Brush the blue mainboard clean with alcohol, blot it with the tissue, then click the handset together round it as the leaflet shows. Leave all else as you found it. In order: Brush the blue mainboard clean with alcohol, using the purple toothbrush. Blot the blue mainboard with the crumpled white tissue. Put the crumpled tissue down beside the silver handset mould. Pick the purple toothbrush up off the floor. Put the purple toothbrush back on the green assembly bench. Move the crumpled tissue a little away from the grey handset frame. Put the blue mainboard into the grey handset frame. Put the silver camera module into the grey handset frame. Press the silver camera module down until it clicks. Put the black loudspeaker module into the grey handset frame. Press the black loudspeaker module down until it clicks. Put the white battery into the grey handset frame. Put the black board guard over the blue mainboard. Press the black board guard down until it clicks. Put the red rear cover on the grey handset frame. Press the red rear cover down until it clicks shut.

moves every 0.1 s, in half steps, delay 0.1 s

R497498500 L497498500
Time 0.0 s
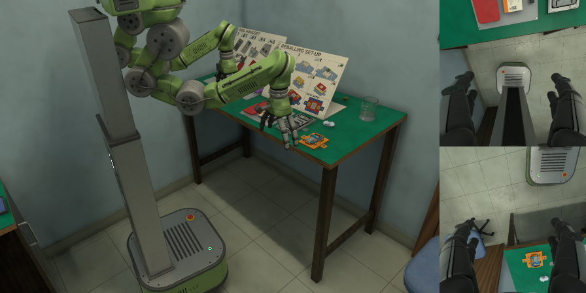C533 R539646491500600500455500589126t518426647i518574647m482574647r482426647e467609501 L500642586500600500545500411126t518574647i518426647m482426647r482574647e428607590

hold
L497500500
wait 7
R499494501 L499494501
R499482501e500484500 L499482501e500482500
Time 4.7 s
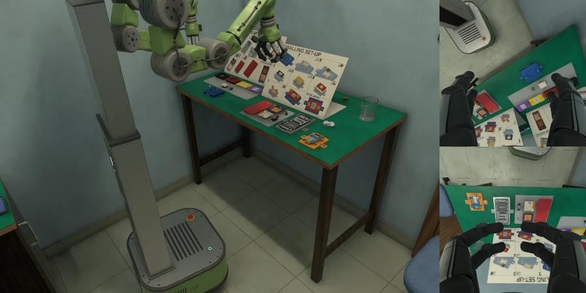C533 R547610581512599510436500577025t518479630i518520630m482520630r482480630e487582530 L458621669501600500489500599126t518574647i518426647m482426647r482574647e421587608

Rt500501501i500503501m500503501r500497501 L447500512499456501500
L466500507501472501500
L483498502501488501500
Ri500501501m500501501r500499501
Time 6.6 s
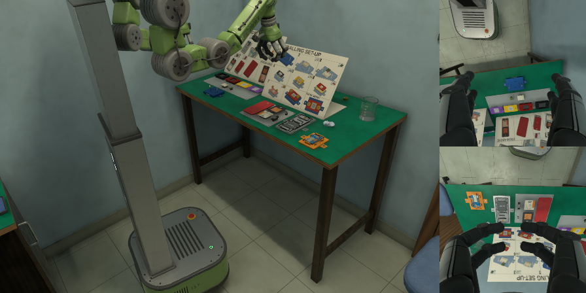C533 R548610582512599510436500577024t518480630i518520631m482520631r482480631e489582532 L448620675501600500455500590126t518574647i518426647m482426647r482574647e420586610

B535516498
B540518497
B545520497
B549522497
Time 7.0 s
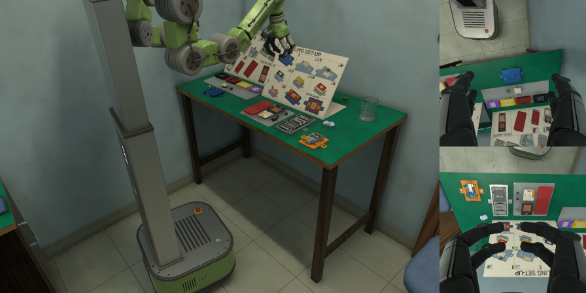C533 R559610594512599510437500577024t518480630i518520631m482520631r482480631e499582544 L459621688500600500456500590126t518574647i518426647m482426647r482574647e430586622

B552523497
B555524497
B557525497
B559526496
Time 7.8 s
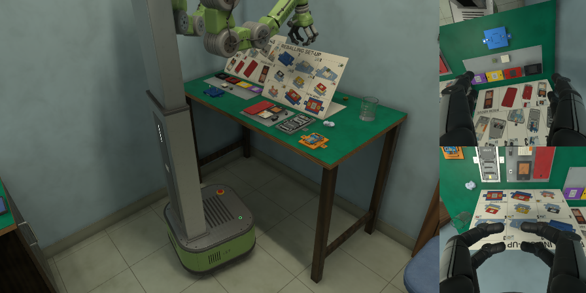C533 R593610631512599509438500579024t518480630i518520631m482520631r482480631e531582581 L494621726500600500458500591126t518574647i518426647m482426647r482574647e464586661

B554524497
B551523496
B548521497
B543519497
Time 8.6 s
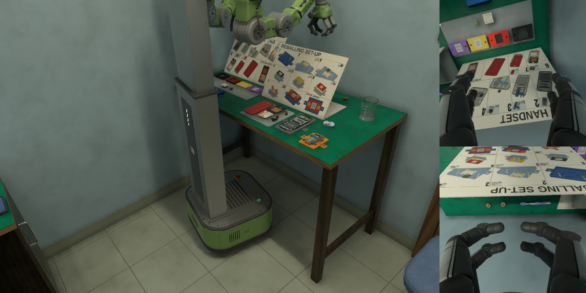C533 R622610662512599509439500580024t518480630i518520631m482520631r482480631e559582612 L525621758500600500459500591126t518574647i518426647m482426647r482574647e494586693

B513506499
B507503499
hold
hold
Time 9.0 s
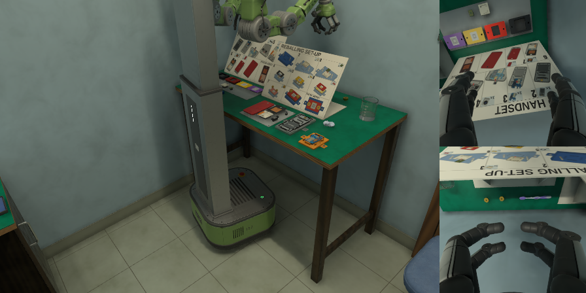C533 R626610666513599509440500580024t518480630i518520631m482520631r482480631e563582617 L530621763500600500459500591126t518574647i518426647m482426647r482574647e498586698

hold
hold
hold
hold
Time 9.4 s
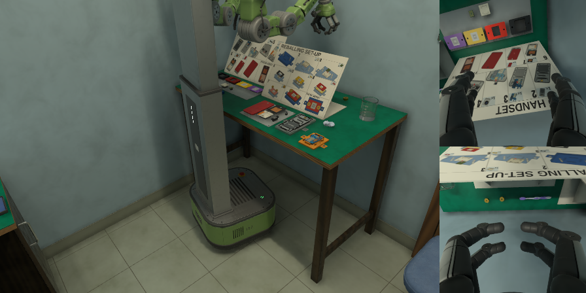C533 R626610666513599509440500580024t518480630i518520631m482520631r482480631e564582618 L529620763501600500459500591126t518574647i518426647m482426647r482574647e498586698

hold
hold
hold
B500501500
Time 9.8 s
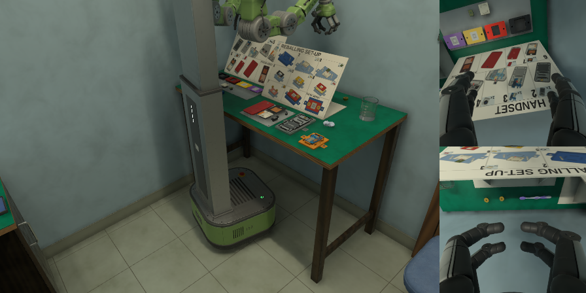C533 R626610666512599509440500580024t518480630i518520631m482520631r482480631e564582618 L530621763500600500459500591126t518574647i518426647m482426647r482574647e498586698

B499509500
B497523500
B495536500
B495541500
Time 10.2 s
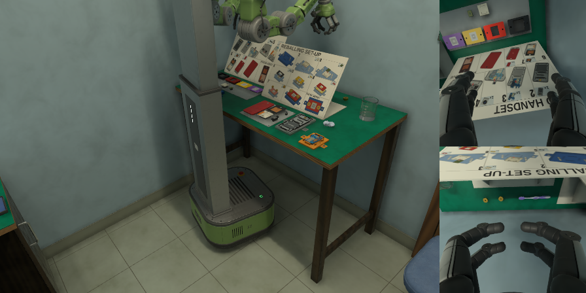C533 R626610667512599510440500580024t518480630i518520631m482520631r482480631e562582621 L529620764500600500459500591126t518574647i518426647m482426647r482574647e496586702

B496537500
B497527500
hold
hold
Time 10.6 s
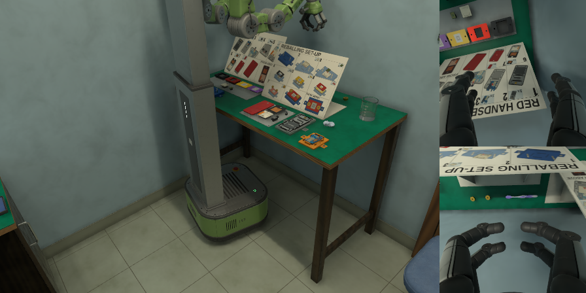C533 R615610685513599508440501580024t518480630i518520631m482520631r482480631e554582634 L518622782501600499459501591126t518574647i518426647m482426647r482574647e489586715

hold
hold
hold
hold
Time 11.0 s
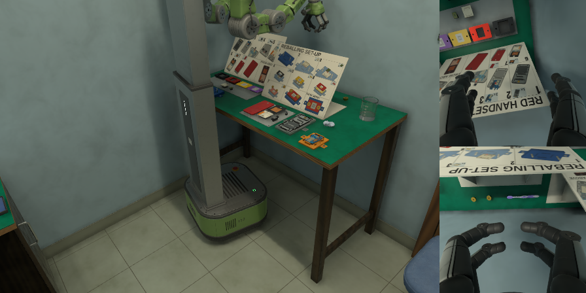C533 R618610680512599510440499580024t518480630i518520631m482520631r482480631e554582634 L521620777500600501460499592126t518574647i518426647m482426647r482574647e489586714

hold
hold
hold
hold
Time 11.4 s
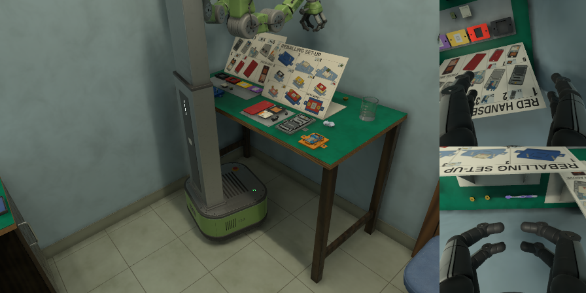C533 R616610684513599509440501580024t518480630i518520631m482520631r482480631e554582634 L519621781501600500459501591126t518574647i518426647m482426647r482574647e488586715

R502502490500502500500
R497508500500512500500t500499500i500501500m500501500r500499500
R490516509500524503500e498504507 L496500501
R486530518498544504500e498508510
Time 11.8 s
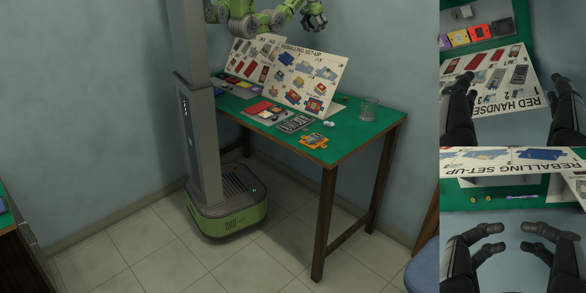C533 R616611682513599509442500582024t518480630i518520631m482520631r482480631e554583634 L520620779500600500460500591126t518574647i518426647m482426647r482574647e488586715

R485544519497564505500
R483554520498576507500
R483558520498580507500
R483566517498582507500
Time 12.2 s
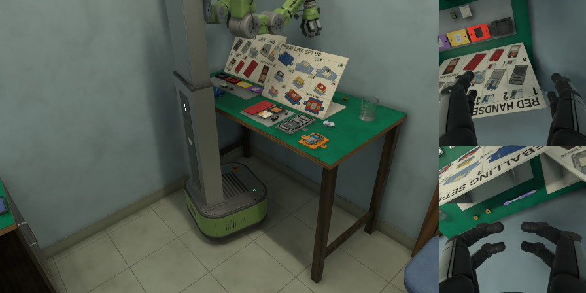C533 R614618686511599503473500596026t518479630i518521631m482521631r482479631e553587637 L519621780501600500459500591126t518574647i518426647m482426647r482574647e488586715

R486574518498580507500
R486588518500578506500
R488598516498574504500
R488604513498566504500
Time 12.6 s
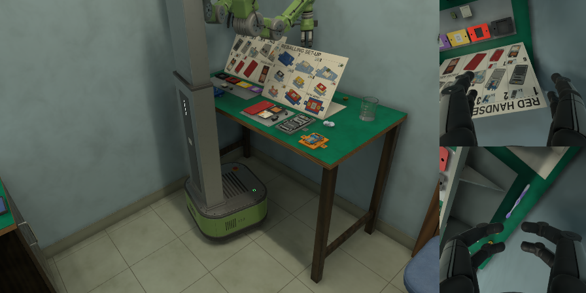C533 R611635691505600495537503593026t518479630i518521631m482521631r482479631e555595642 L520621780500600500460500591126t518574647i518426647m482426647r482574647e488586715

R491604514498556504500
R489600512500538503500
R489592512499522501500
R489584512499510501500
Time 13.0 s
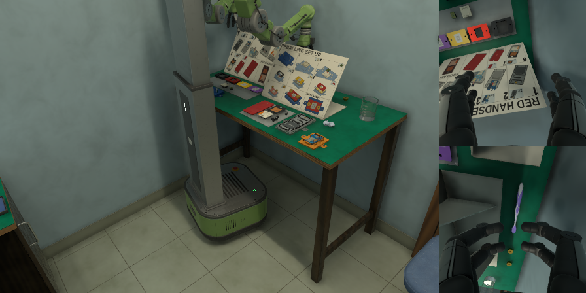C533 R608657694499600491570507571026t518479630i518521631m482521631r482479631e556602644 L520621780500600500459500591126t518574647i518426647m482426647r482574647e488586715

R491574514500504503500
R489560512500500503500
R491548511
R493534507
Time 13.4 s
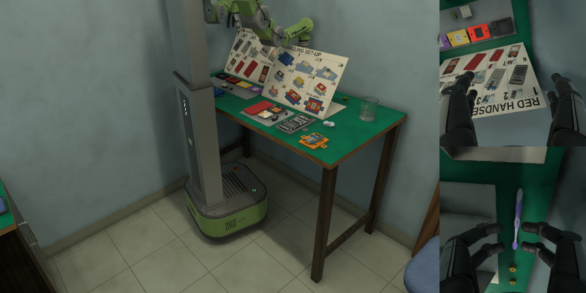C533 R606673697496599489574510567026t518479630i518521631m482521631r482479631e557603647 L519621780500600500460500591126t518574647i518426647m482426647r482574647e488586715

R496520504
R497508500
R499502499500500500500
hold
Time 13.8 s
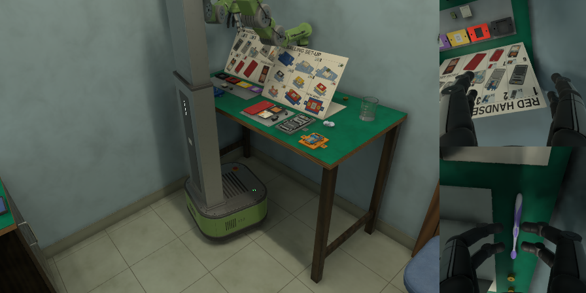C533 R605678699496599489573510567026t518479630i518521631m482521631r482479631e557602648 L520621780500600500460500591126t518574647i518426647m482426647r482574647e488586715

hold
hold
Re504492502
hold
